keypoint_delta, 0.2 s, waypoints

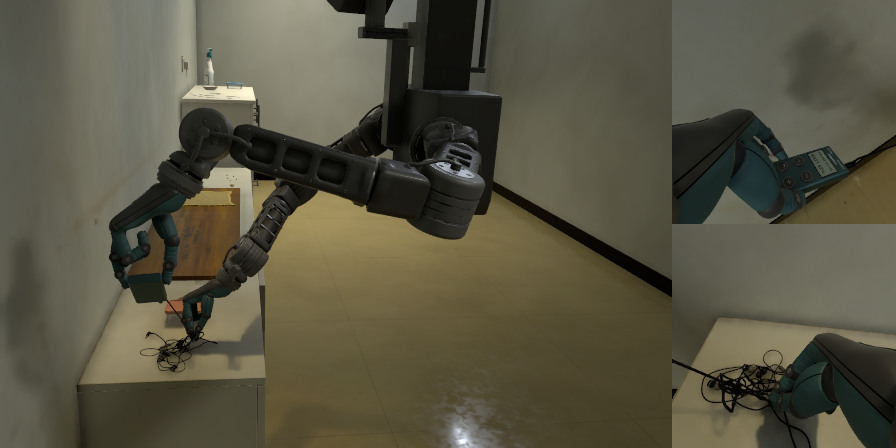R -309 672 1339, -8 92 -38, -98 0 21, 0, tips 14 44 124, 24 46 124, 6 48 124, -10 43 56. L -258 330 828, 10 98 -15, 98 -7 16, 24, tips 19 -20 124, 17 -75 126, 6 -45 63, -10 -43 55. Base. Camera 715, 1 28 96, 100 -4 0

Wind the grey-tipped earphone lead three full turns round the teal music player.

R500503503499501502499500502t506539475i492482490m498482489r500500500 L499496502488500493517498497t498466489i502533489m500500500r500501501 B500500500
